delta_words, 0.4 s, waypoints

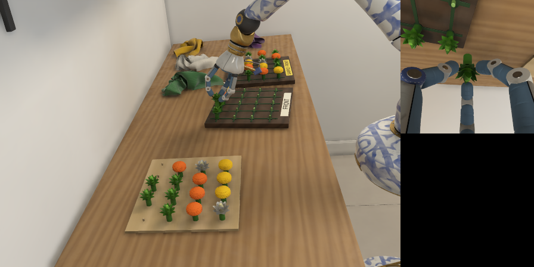R -2 539 1325, -44 90 0, -44 -21 -87, 28, tips 0 -21 146, 19 11 147, -20 11 146. Base. Camera 663, -5 45 89, 99 11 0

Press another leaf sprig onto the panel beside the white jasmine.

R right 61 down 3 away 141 tipaway 1 cw 1 close 15t500512495i485490492m514492493 B500500500
